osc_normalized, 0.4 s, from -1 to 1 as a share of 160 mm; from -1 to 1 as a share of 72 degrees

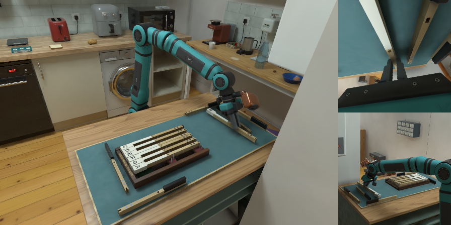R 729 313 933, 53 15 -83, -28 96 0, 12. Camera 1342 -302 1520, -77 33 -55, 36 93 4

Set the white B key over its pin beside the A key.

[0.056, -0.202, 0.272, 0.003, -0.002, 0.114, 1.00]
